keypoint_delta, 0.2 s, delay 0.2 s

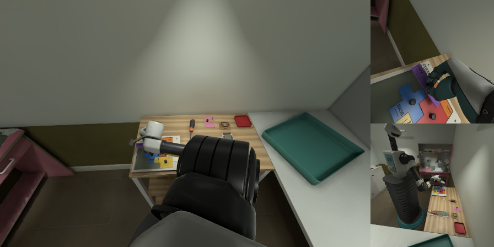R -208 674 474, -1 100 0, -61 -1 79, 8, tips 15 34 124, 24 55 125, 6 59 125, -10 42 60, -22 40 54. Base. Head -68 47. Camera 749, 0 74 67, 100 0 0

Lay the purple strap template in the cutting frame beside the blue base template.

R503508401492499503508500495t499504499i499499500m500497499r500500500l501499500 B500500500
